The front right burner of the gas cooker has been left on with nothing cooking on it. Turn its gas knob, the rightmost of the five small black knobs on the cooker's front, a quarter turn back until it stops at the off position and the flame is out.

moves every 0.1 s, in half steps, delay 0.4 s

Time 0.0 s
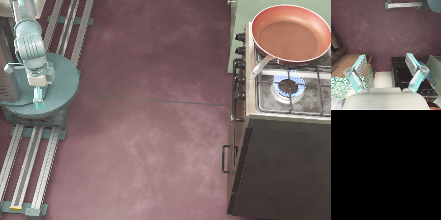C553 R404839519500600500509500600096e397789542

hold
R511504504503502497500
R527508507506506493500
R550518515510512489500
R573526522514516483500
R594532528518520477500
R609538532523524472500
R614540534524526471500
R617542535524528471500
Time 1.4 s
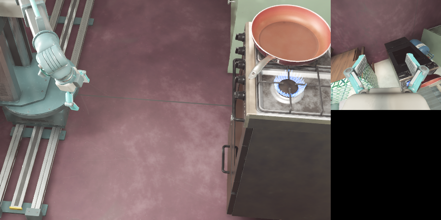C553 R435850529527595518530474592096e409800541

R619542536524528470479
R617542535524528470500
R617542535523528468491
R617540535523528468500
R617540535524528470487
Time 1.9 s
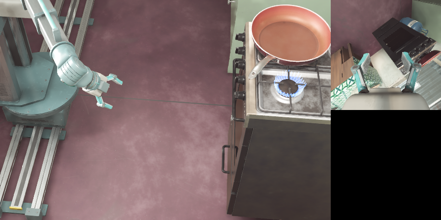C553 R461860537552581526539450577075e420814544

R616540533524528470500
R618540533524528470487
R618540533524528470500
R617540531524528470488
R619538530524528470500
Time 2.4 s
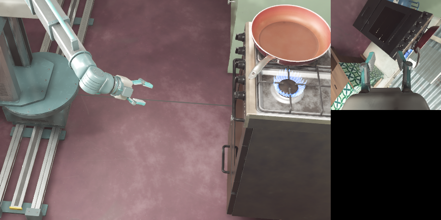C553 R488869545575561526539428557052e431832551

R619538530524528470494
R618538528524528470500
R619536525524528470500
R621534525524528470500
R622532522522528470500
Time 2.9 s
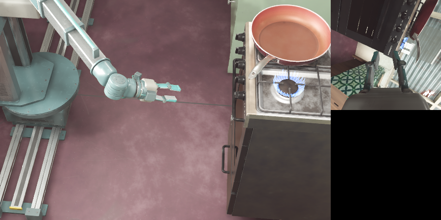C553 R514878552591538518530411534033e446851561

R614530519521526473500
R605526514520524476500
R586520510517520479500
R566512505512516483500
R541508503508510490500
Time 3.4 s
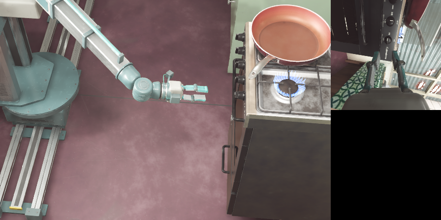C553 R542885558599513503513402512032e466870573

R521502502
hold
hold
hold
R502500499
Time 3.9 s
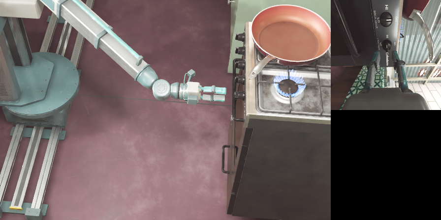C553 R558889560600500491500400500032e482881581

R510498498
R521496497
R531496497
R538496496
R538496496
R536498497
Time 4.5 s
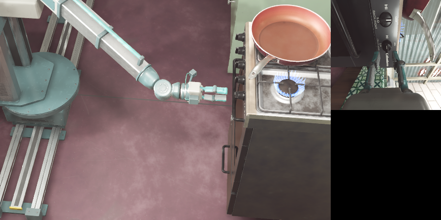C553 R559888560600500491500400500032e484882581

R528500498
R519500498
hold
hold
R500500500500500500468
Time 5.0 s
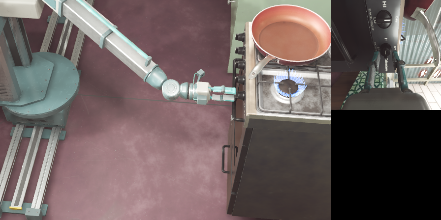C553 R567888559600500491500400500032e491881580

hold
hold
hold
hold
R500498500
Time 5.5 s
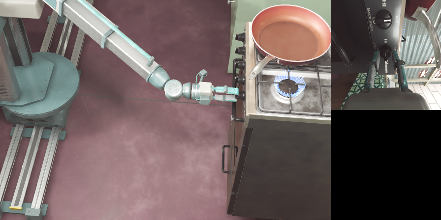C553 R569888559600500491500400500029e493881580

hold
hold
hold
hold
hold
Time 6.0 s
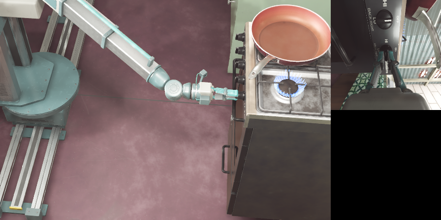C553 R569888559600500491500400500009e493881580

R500496500
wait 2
R500496500514500498500
R500496500533500496500
R500496500558500493500
R500496500579500491500
R500496500596500490500
R500496500604502488500
R500496500609502488500
R500496500607502489500
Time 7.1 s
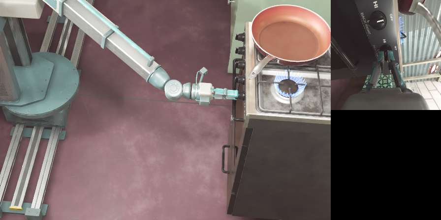C553 R569888559600500491498403476009e493881580

R500496500601502490500
R500496500590502490500
R500496500576502492500
R500496500560500493500
R500496500544500496500
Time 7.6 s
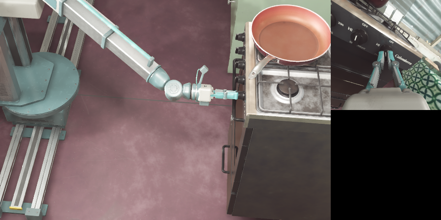C553 R569888559600500491492450414009e493881579

R500496500530500498500
R500496500516500497500
hold
hold
hold
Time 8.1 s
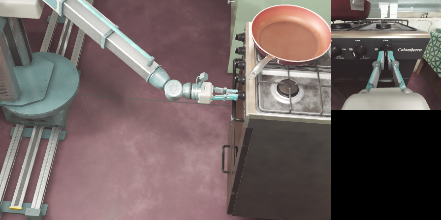C553 R569888559600500491491498400009e493881580

R500496500506500499523
hold
hold
hold
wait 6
R492502501
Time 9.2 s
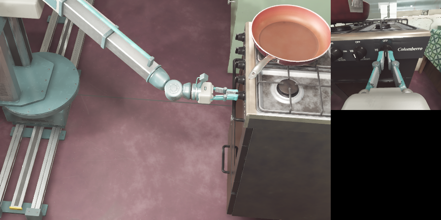C553 R569887559600500491491502400012e493881579

R479502503
R456500504
R431500507
R409500508
R395500510
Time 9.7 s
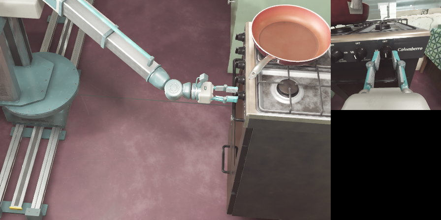C553 R568887559600500491491503400032e493881580

R395498510
R406498511
R426500507
R450500505
R470500502
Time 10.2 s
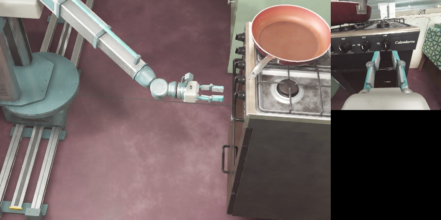C553 R553888560600500490490503401032e478881582

hold
R496502500
hold
R500500500
hold
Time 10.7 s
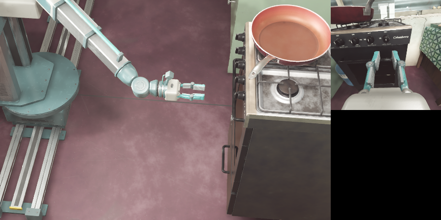C553 R537887562600500491491503400032e463880584

hold
hold
hold
hold
hold
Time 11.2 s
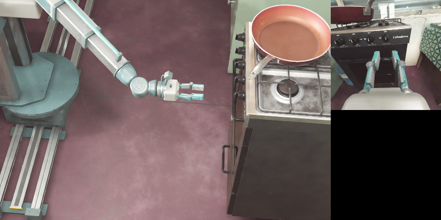C553 R536887562600500491491503400032e463880584

hold
hold
hold
hold
hold
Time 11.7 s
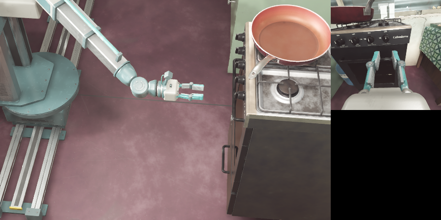C553 R536887562600500491491503400032e463880584

hold
hold
hold
hold
hold
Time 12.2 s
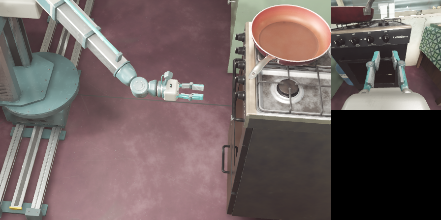C553 R536887562600500491491503400032e463880584

done
